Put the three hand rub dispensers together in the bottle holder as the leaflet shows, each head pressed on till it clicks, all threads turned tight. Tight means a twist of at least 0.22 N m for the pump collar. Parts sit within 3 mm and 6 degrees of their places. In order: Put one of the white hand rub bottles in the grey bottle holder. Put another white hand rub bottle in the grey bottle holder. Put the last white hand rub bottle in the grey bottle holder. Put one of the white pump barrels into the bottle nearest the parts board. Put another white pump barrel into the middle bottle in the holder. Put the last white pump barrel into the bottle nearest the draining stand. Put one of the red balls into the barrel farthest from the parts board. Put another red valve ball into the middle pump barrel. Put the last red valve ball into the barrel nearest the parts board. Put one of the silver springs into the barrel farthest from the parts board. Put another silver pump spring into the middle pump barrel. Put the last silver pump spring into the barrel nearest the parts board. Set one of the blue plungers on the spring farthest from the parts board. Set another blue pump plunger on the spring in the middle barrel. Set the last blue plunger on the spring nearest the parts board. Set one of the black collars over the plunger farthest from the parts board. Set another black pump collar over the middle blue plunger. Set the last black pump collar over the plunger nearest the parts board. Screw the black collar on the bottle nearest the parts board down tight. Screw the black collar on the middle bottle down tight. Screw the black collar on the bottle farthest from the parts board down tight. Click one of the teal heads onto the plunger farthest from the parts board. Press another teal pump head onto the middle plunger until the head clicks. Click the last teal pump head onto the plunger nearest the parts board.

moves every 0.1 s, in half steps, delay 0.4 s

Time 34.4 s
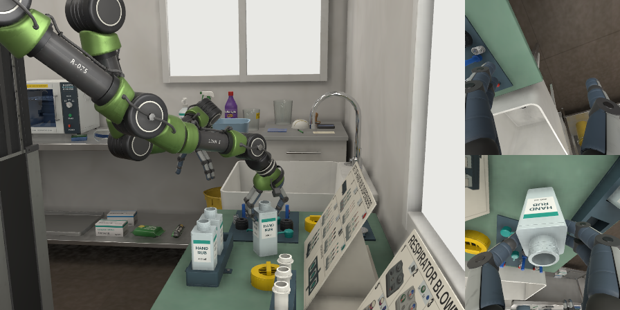C512 R516618602492597525405500468053t500465645i512535647m488535646e440535532 L459608689500600500418500558126t500575645i512426647m488426647e418565613

R387452525506548507500
R367470531507556508500 L496498498
R372486529507552508500
R393498526506542505500
R424506518503526503500
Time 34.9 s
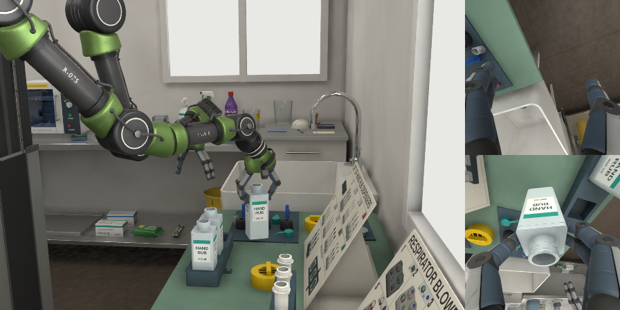C512 R511605604493596526402499478053t500465645i512535647m488535646e432544528 L459608689500600500418500558126t500575645i512426647m488426647e418565613

R450508512501514503500
R471506506
R486502502
hold
hold
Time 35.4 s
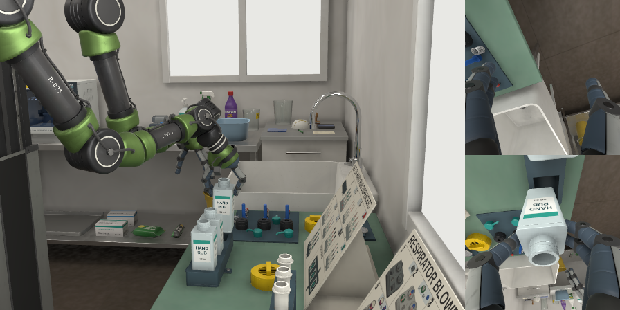C512 R485603610499595532401495513053t500465645i512535647m488535646e416553526 L458608689500600500418500558126t500575645i512426647m488426647e418565613

hold
R495502491
R495506487
R493512481
R493514481502498501500
R494514484
